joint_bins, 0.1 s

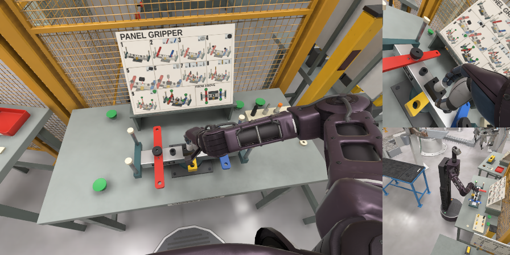R joints 71 42 -109 123 20 -63 84, 422 -61 137, 2 1 -100, 94 34 2, 40, tips 12 13 105, 20 65 105, 5 65 104, -8 34 56, -18 32 50. Torso joints 810. Base. Head -8 55. Camera 119 -12 693, 57 -8 -82, -14 -99 0

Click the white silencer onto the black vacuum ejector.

130 128 129 129 132 127 127 130 128 128 128 128 128 128 128 128 129 128 128 128 128 128 128 128 128 128 128 128 128
